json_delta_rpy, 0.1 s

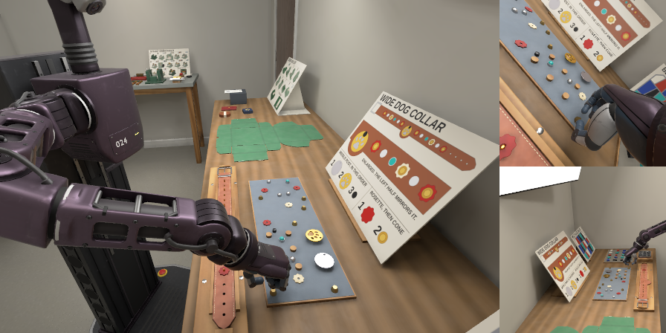R 568 -228 913, -1 0 -100, 84 54 -1, 6, tips 15 26 90, 15 53 92, 5 36 62, -8 34 56, -17 33 50. Camera 642 -545 1339, -26 84 -48, 96 28 -4

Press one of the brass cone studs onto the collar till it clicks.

{"arm": {"position": {"x": 2.3, "y": -0.3, "z": -3.4}, "rotation": {"roll": 0.1, "pitch": -0.1, "yaw": -0.1}}}
